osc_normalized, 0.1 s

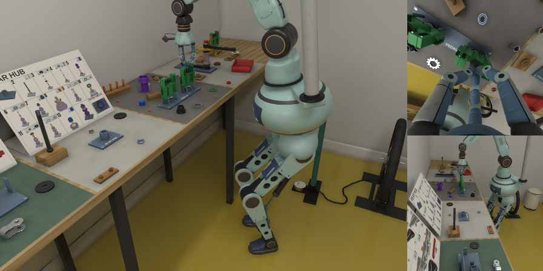R 348 -229 951, 1 0 -100, -56 -83 -1, 0, tips 0 -6 147, 8 5 147, -8 5 147. Base. Camera 341 1297 1428, -3 -86 -50, -100 6 -4

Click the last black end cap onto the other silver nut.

[0.000, 0.000, -0.031, 0.000, 0.000, 0.000, 1.00, 0.000, 0.015, -0.007, 0.003, -0.001, -0.010, -0.003, -0.002, -0.010, 0.000, 0.000, 0.000]
